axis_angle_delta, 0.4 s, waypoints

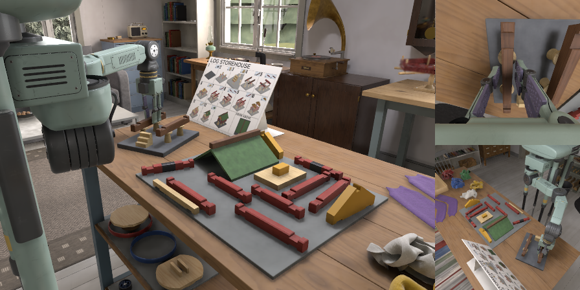R 638 512 881, 0 0 -100, 43 -91 0, 30. Base. Camera 65 -613 1253, 58 73 -37, 78 -62 0

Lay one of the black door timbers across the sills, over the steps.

position: 0.0 -0.1 1.5
base: 0.0 0.0 0.0
